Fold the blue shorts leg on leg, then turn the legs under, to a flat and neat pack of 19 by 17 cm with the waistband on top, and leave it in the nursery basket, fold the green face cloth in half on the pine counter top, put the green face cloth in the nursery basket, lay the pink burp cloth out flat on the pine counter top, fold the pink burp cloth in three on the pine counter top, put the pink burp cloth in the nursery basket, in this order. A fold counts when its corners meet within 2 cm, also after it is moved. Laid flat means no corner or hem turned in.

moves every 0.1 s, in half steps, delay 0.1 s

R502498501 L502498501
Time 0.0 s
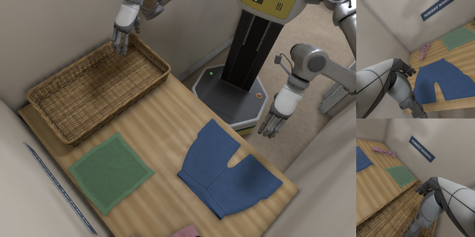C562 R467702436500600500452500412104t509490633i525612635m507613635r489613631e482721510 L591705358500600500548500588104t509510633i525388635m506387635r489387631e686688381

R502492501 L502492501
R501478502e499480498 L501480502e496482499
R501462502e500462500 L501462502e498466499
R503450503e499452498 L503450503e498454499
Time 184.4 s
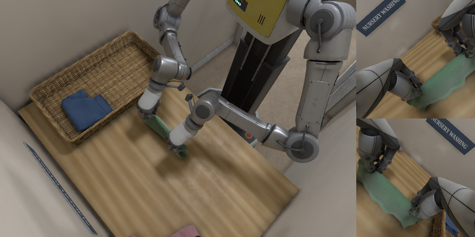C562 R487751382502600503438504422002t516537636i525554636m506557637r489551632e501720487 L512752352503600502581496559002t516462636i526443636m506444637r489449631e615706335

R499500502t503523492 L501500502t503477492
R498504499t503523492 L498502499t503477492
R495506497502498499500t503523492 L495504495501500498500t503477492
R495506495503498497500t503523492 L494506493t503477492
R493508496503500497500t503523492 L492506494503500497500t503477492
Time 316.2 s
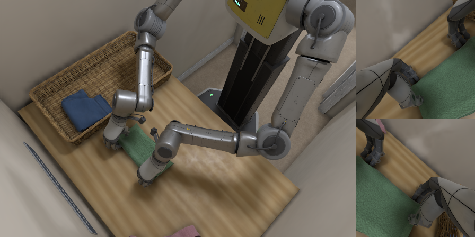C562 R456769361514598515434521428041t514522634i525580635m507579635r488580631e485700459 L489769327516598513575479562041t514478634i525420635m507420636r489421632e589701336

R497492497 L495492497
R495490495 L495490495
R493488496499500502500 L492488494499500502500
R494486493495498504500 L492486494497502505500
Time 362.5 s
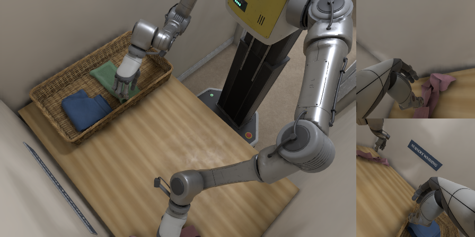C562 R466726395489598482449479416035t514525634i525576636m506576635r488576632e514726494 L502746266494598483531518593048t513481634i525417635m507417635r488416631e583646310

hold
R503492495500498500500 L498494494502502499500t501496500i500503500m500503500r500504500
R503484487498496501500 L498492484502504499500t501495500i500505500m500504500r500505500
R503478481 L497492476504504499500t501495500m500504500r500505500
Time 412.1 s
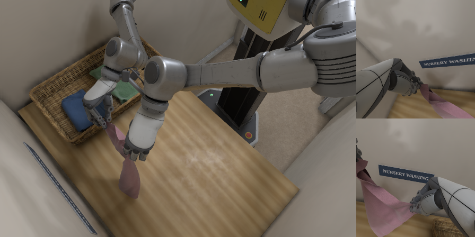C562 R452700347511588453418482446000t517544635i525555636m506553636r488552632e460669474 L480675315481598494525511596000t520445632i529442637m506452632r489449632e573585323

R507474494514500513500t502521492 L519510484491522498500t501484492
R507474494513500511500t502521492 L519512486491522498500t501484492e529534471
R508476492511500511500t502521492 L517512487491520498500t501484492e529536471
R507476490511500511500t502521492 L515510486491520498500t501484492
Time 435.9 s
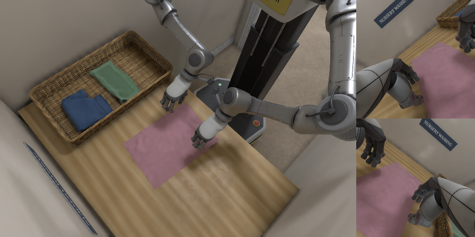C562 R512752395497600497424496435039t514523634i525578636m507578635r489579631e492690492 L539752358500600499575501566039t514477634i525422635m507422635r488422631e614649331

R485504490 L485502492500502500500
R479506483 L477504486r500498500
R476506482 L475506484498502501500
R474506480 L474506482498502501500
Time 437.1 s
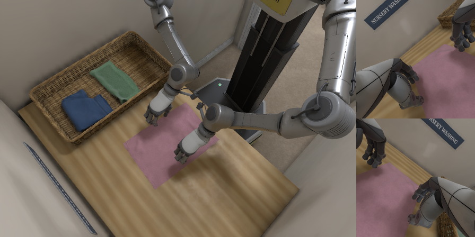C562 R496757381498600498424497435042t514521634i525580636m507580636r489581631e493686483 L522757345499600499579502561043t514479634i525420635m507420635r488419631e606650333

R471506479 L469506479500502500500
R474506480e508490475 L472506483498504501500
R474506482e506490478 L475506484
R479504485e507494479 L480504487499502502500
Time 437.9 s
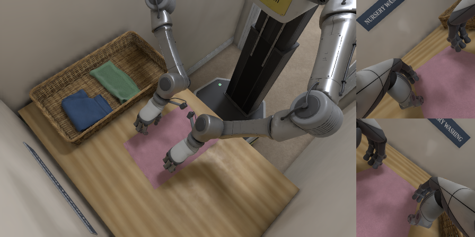C562 R486760373498600498423497436042t514521634i525580636m507580636r489581631e495684476 L512760338498600499581502558043t514479634i525420635m507420635r488419631e600653335

hold
hold
R499504502 L501506502
R499512502 L501514502
R501520502 L501520502
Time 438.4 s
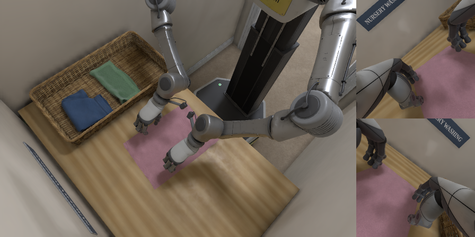C562 R486761373498600498423497436042t514521634i525580636m507580636r489581631e495685476 L512761338498600499581503559043t514479634i525420635m507420635r488419631e600654335

R501522502 L501520502
R501526502 L499524502
R501526502 L499526502
R501524502 L499524502e489524513
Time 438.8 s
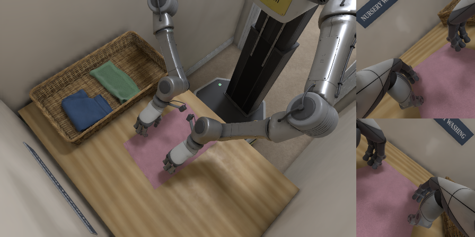C562 R486766373498600498423497436042t514521634i525580636m507580636r489581631e498687475 L512766338498600499581502558043t514479634i525420635m507420635r488419631e600658337

R498522501 L499522502e485518513
R498520501 L501520502e489520511
R501516502 L501516502
R501508504 L501508502
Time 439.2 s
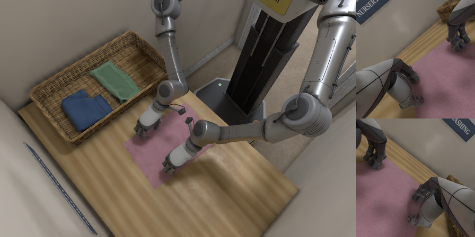C562 R486771372498600498423497436042t514521634i525580636m507580636r489581631e501689474 L512771337498600499581503558043t514479634i525420635m507420635r488419631e598662339

hold
hold
R501500502
Rt500501501i500497500m500498500r500499500 Lt500498500i500502500m500502500r500502500
Rt501504501i500494500m500495500r500495500 Lt501495500i500505500m500505500r500505500
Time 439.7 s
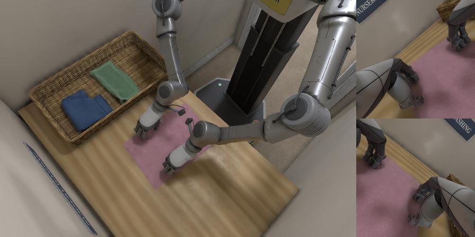C562 R486772372498600498423497436042t514522634i525580636m507580636r489581631e502690473 L512772337498600499581502558043t514479634i525420635m507420635r488419631e598663339

Rt501505500i500494500m500495500 Li500505500m500505500
Rt501506500i500494500m500495500r500495500 Lt501495500i500505500m500505500r500505500
Rt501506500i500494500m500495500r500495500 Lt501495500i500505500m500505500r500505500
Rt501505500i500493500m500495500r500495500 Li500505500m500505500r500505500
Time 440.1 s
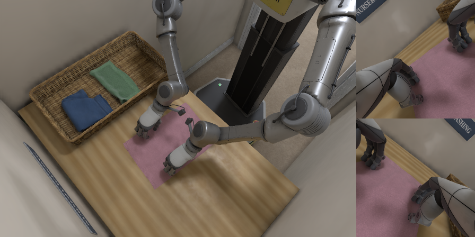C562 R486772372498600498423497436031t514525635i525572636m507574636r489575631e502690473 L512772338498600499581502558033t514475634i525426635m507426636r488425631e598663339

Rt501506500i500493500m500494500r500495500 Lt501495500i500505500m500506500r500505500
Rt501506500i500493500m500494500r500495500 Lt501495500i500505500m500506500r500505500
Rt501506500i500493500m500494500r500495500 Lt501495500i500505500m500506500r500505500
Rt501507500i500493500m500494500r500495500 Lt501494500i500505500m500506500r500505500
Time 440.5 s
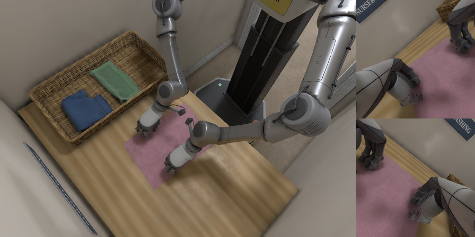C562 R486772372498600498423497436018t515531635i525563636m507566636r489568631e502690473 L512772338498600499581502558022t515471634i525433636m507434636r489432631e598663339

Rt501507500i500493500m500494500r500495500 Lt501494500i500506500m500506500r500505500
Rt501507500i500493499m500494500r500495500 Lt501494500i500506500m500506500r500505500
Rt501507499i500493498m500494499r500495500 Lt501494500i500506500m500506500r500505500
Rt501507499m500494499r500495500 Lt501493500i500506500m500506500r500505500
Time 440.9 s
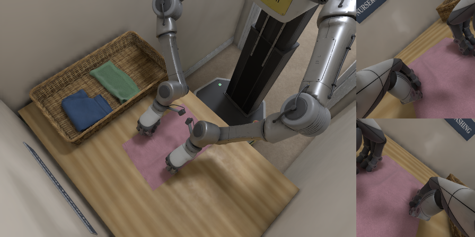C562 R486772372498600498423497436003t516538635i525554636m507559636r489562631e502690473 L512772338498600499581502558009t516466635i525440636m507441636r489438631e598663339

Rt501506500m500495500r500495500 Lt501493500i500506500m500506500r500505500
Rt501505500m500495500r500495500 Lt501493500i500507499m500505500r500505500
Rt501506500r500495500 Lt501493499m500503499r500505500
Rt501508500r500495500 Lt501492499r500505500
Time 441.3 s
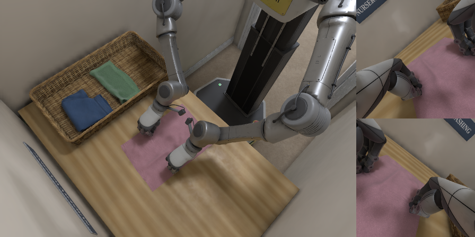C562 R486772372498600498423497436000t517542635i526553635m507553636r489555631e502690473 L512772338498600499581502558000t517460635i525447635m507448636r489445632e598663339

Rt501509497i498498499m500498499 Lt501492499
Rt502518493i497492497m499495497 Lt501491499
Rt503525489i496487495m499492496 Lt501491497i499503499m499502499
Rt503525489i496486494 Lt502483494i498507497m499505498
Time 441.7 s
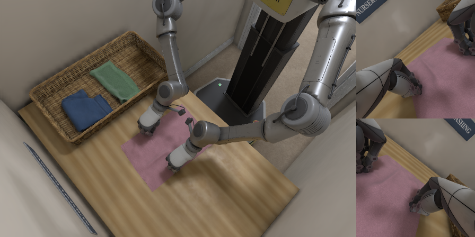C562 R486772372498600498423497436000t518546635i525554636m506552635r489551631e502690473 L512772338498600499581502558000t517458636i525448635m507448636r489449632e598663339

Rt503523490 Lt503476490i497512495m499507496
Rt503523490 Lt503475489i496513494m500507496
Rt503523491i498485494 Lt503476490
Rt503523491 Lt502477491
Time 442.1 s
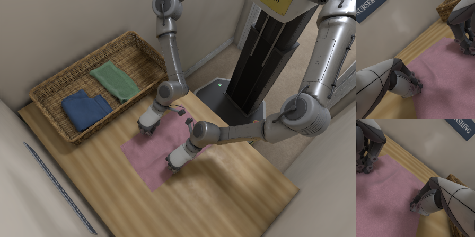C562 R486772372498600498423497436000t518546635i523555636m506551635r489551631e502690473 L512772337498600499581503558000t518454634i526447635m507449635r489449632e598663339

Rt503523491 Lt502478491
Rt503523490 Lt502478491
Rt503523490 Lt502478491
Rt503523490 Lt502478491
Rt503523490 Lt502478491
Rt503523490 Lt502478491
Rt503523490 Lt502478491
Rt503523490 Lt502478491
Rt503523490 Lt502478491
Rt503523490 Lt502478491
Rt503523490 Lt502478491
Rt503523490 Lt502478491
Rt503523490 Lt502478491
Rt503523490 Lt502478491
Rt503523490 Lt502478491
Rt503523490 Lt502478491
Rt503523490 Lt502478491
Rt503523490 Lt502478491
Rt503523490 Lt502478491
Rt503523490 Lt502478491
Rt503523490 Lt502478491
R501498502t503523490 L501498502t502478491
R501492502t503523490 L501492502t502478491
R501486502499500498500t503523490 L499486502t502478491
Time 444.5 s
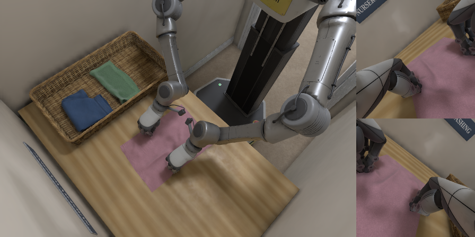C562 R486772372498600498423497436000t518546635i525554636m506551635r489551631e502690473 L512772337498600499581503558000t518454635i525446636m507449635r489449632e598663339

R499482502t503523490 L498482501t502477491
R499484502t503523490 L498482501499500498500t502477491
R499488502t503524490 L501488502t502477490
Rt503524490 Lt500500499i500499500m499496501r500496500
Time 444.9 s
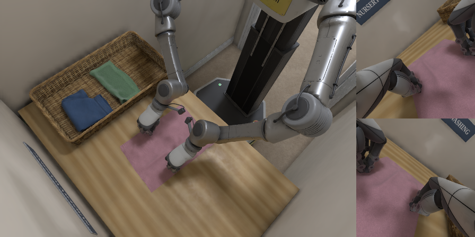C562 R486769372499600498423498436000t518546635i525554636m506551635r489551631e501689474 L511769337498600499581502558000t518454635i525446636m507449635r489449632e598661339

R501498502502500499500t500500499i500501500m500504500r500504500 Lm499496500
hold
Rt500501500 Lt501486495i498508496m500502498
Rt501508498i500498499m500499500 Lt501489497i498507497m500502499
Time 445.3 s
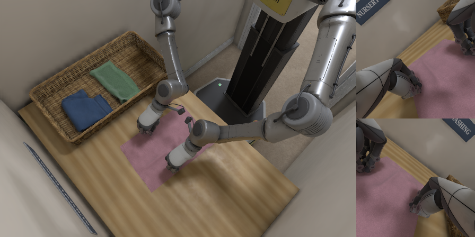C562 R485769372499600499423499436000t517543635i524553635m506554635r489555631e500688473 L511769337499600499581502558000t518455634i525444636m506446635r489445631e598660338

Rt501506499i500501500m500499500 Lt500495499i499503499m500501500
Rt501503499i501502500m500499500 L501496504t500496499
Rm500501500 Lt500498499i500503499
Rt501502499i501503500 Lm500501500
hold
Rt501504499i500502500
Rm500499500
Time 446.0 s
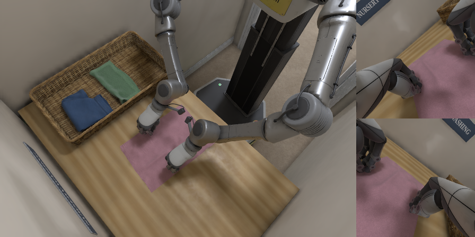C562 R485769372499600499423498436000t517543635i525553635m507554635r489555631e500688473 L511769337499600499581502558000t518454634i526444636m507446635r489445632e598660338

hold
Rt500500499i502508502m500503500r500504500 L499496502t500501500i500498500m500496500r500496500
R498498501t498489500i503516502m500514501r500513501 L498496501t498513501i501488502m500488501r500487501
R496498499t496478499i502525501m500522500r500523500 L496498499t496522500i500480501m500477501r500476500
R493496498t497479499i500522499m500516499r500518500 L496498499502500499500t496523499i500478499m500477500r500482500
R493496498i498515498m500514499 L494498500t498514499i498486498r500490499
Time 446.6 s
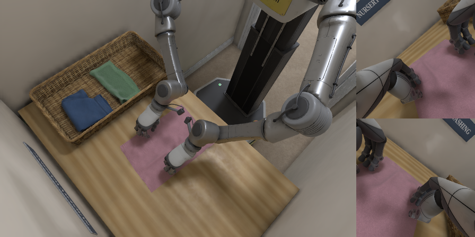C562 R485769372499600499423499436028t515528635i527572637m507571636r489573632e501688473 L511769337499600499581502559025t515470635i526429637m507429636r488427632e598660339

R495496497m500508500r500506500e503490487 L493498498r500494500
R495498497 L493498498i499498500r500496500
R493498498499500498500i500499500 L495496497
R496498499i500499500 L495496497499500498500
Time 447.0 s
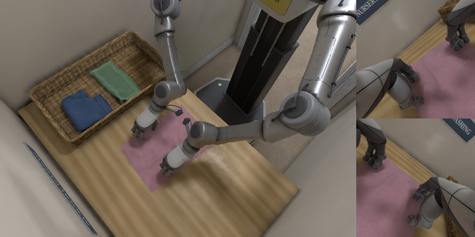C562 R483769370499600499423499436046t514520634i525582635m507581635r489581632e501687471 L509769336499600500581501558045t514480634i525419635m507419635r488419632e596660339

R493496498t500501500 L493496498
R493498498502500499500 L494498500
R496498499 L498498499500500500500
R500500500 L499500498
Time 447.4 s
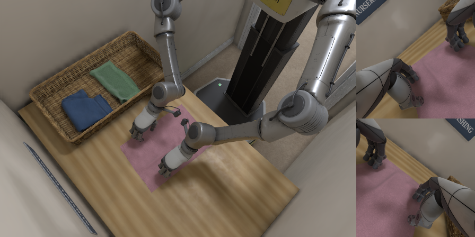C562 R482769369500600500423500436045t514520634i525581635m507581635r489582632e501686470 L508769335500600499581500558045t514480634i525419636m507418635r488418632e595660340

R499502502 L500502500
R499504504 L501506504
R501506504 L499508504500500500500
R501508502 L499508502
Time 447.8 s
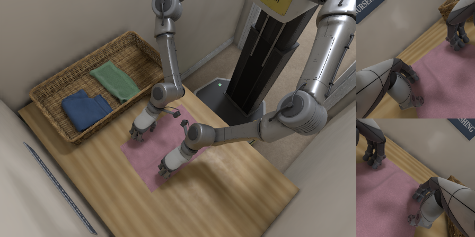C562 R481770369500600500423500436045t514520634i525581635m507581635r489582632e502686469 L508770335500600500581500558045t514480634i525419636m507418635r488418632e595661340

R501510502 L501508502
R501508502 L501508502
R501506504 L501506502
R501502504
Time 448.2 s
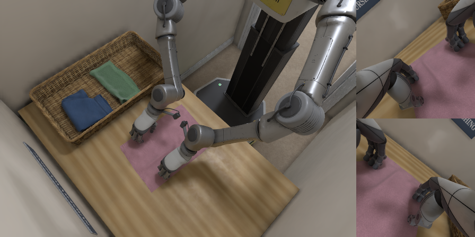C562 R481772369500600500423500436045t514520634i525581635m507581635r489582632e504687468 L507772334500600500581500558045t514480634i525419635m507419635r488418632e594663341

L503502503
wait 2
Rt500502500i500498500m500498500r500497500 Lt500497500i500503500m500502500r500503500
Rt501504500i500496500m500495500r500494500 L501502502501500498500t501495500i500505500m500505500r500506500
Ri500495500 Lt501495500
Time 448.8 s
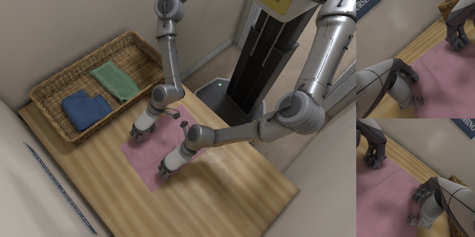C562 R481772369500600500423500436044t514521634i525581635m507581635r489581632e504687468 L508772334499600500581501558044t514479634i525419635m507419635r488419632e595663341

Rt501504500m500495500r500494500 Lt501496500i500505500m500505500r500506500
Ri500496500m500495500r500494500 Lt501496500i500505500m500505500r500506500
Rt500503500i500496500r500494500 Li500505500m500505500r500506500
Rt500503500i500496500m500495500r500494500 Lt501496500i500505500m500505500r500506500
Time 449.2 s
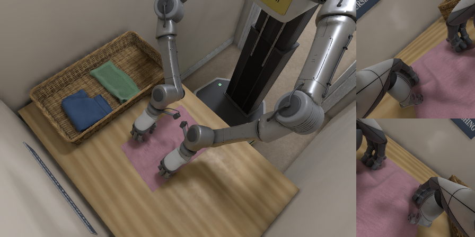C562 R482772369500600500423500436035t514524634i525576635m507575635r489573632e504687468 L507772334500600500581500558033t515474634i525424635m507425635r488427632e594663341

Rt501504500i500496500m500495500r500494500 Lt501496500i500505500m500505500r500506500
Ri500496500m500495500r500494500 Li500505500m500505500r500506500
Rt501504500i500496500m500495500r500494500 L503502503t501496500i500505500m500505500r500506500
Rt501504500i500496500m500495500r500494500 Lt501496500i500505500m500505500r500506500
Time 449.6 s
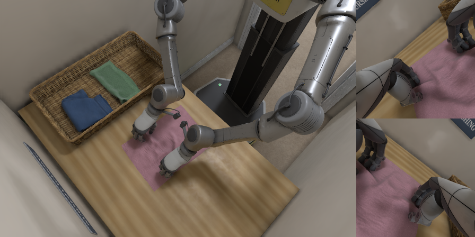C562 R482772369500600500423500436026t515528634i525571635m507569635r489565632e504687468 L507772334500600500581500558023t515470634i525430636m507432635r488435632e594663341

Rt501504500i500496500m500495500r500494500 Lt501496500i500505500m500505500r500506500
Rt501504500i500496500m500495500r500494499 Lt501496500i500505500m500505500r500506500
Rt501504500i500496500m500495500r500494499 Lt501496500i500505500m500505500r500506499
Rt501504500i500496500m500495500r500494500 Lt501496500i500505500m500505500r500506499
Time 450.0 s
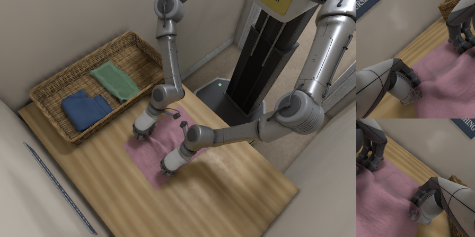C562 R482772369500600500423500436017t515531634i525567635m507563635r489558632e504687468 L507772334500600500581500558012t516465634i525436636m507438635r488442632e594663341

Rt501505500i500496500m500495500 Lt501496500i500505500m500505500
Rt501505500i500496500m500495500 Lt501496500i500505500m500505500
Rt501505500i500496500m500495500 Lt501496500i500505500m500505500
Rt501505500i500496500m500495500 Lt501496500i500505499m500505500
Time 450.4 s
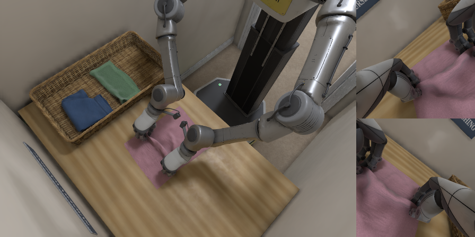C562 R482772369500600500423500436006t516536634i525561635m507556635r489552632e504687468 L507772334500600500581500559001t517460634i525443636m507444635r488448631e594663341

Rt501505500i500496500m500496500 Lt501494500i500506499
Rt501505500i500495500 Lt501496499i499503499m500502499
R499504504t501506500i500495500 Lt501487496i498508498m499505498
Rt500502499i500494499 Lt502478492i497512495m499508496
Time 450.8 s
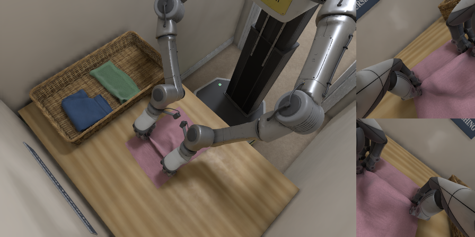C562 R482772369500600500423500436000t517539635i525557636m507552636r489552632e504687468 L507772334500600500581500558000t517460635i526445636m507446636r488448631e594663341

Rt501510497i499495498m500497498 Lt503475490i496514494m499509495
Rt502518494i498492497m499494497 Lt503475490
Rt503526490i497489495m499492496 Lt503475490
Rt503526490 Lt503475490i499515494m499509496
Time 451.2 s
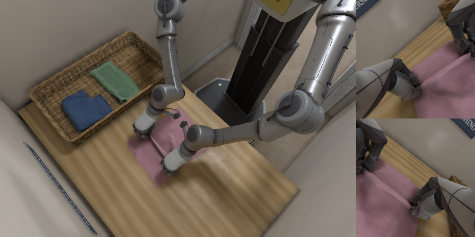C562 R482772369500600500423500436000t517540635i525554635m507552636r489552632e504687468 L507772334500600500581500558000t517460635i523445636m507446636r488448631e594663341

Rt503525491 Lt503475490
Rt503525490 Lt503475490
Rt503525490 Lt503475491
Rt503525490 Lt503475491
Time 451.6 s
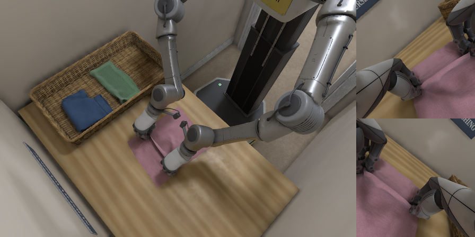C562 R482772369500600500423500436000t517541635i526553635m507553636r489552632e504687468 L507772334500600500581499558000t517459635i527446636m507446636r488448631e594663341

Rt503525490 Lt503475491
Rt503525490 Lt503475490
Rt503525490 Lt503475490
Rt503525490 Lt503475490
Rt503525490 Lt503475490
Rt503525490 Lt503475490
Rt503525490 Lt503475490
Rt503525490 Lt503475490
Rt503525490 Lt503475490
Rt503525490 Lt503475490
Rt503525490 Lt503475490
Rt503525490 Lt503475490
R499502504t503525490 L503502503t503475490
R502498506t503525490 L505498505t503475490
R504494507t503524490 L505494505t503475490e498494499
R507490509t503524491 L506490507t503475490e499490498
R508486508t503524491 L508484508t503475490e499490496
